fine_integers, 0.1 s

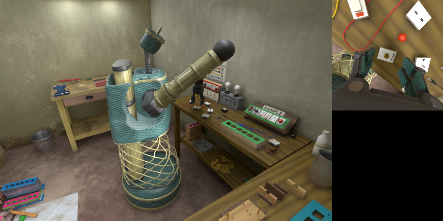R 447 130 813, 0 0 -100, 78 -62 0, 72. Base. Camera 87 -1261 1444, 5 89 -44, 100 -8 -4
44709,13018,81340,-28269,-13692,13,7161,0,0,0

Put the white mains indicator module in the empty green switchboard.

44813,13045,81127,-28279,-13676,8,7163,-17,0,-4
